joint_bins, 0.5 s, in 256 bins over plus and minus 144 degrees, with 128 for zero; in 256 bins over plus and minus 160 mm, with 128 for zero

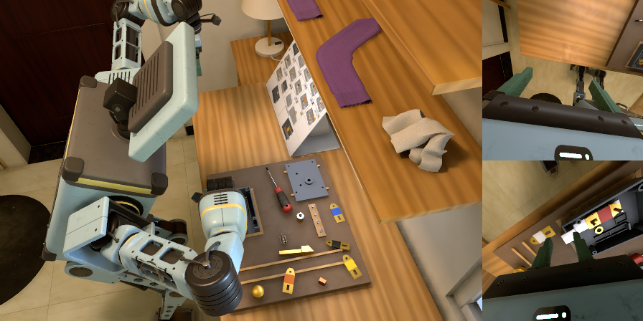R joints 148 41 -117 138 -82 69 105, 345 -162 92, 0 0 -100, 27 96 0, 40. L joints 28 111 40 122 129 -107 46, 316 365 324, 0 0 -100, 0 -100 0, 110. Torso joints 360. Base. Camera 383 -764 1152, 2 63 -78, 99 -13 -7

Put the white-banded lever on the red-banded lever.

128 137 128 131 126 131 161 93 128 128 128 128 128 128 128 255 128 128 128 128
